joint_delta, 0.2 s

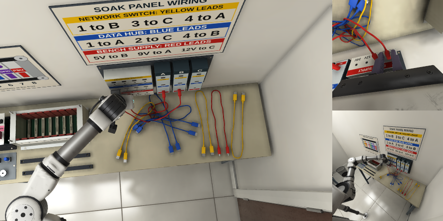R joints -43 103 90 99 95 73 130, 837 -79 135, 39 -5 -92, 16 99 2, 20. Torso joints 604. Base. Camera 491 -165 1189, 24 -6 -97, -25 -97 0

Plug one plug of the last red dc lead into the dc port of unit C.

R487511486519490506496500 B500500500
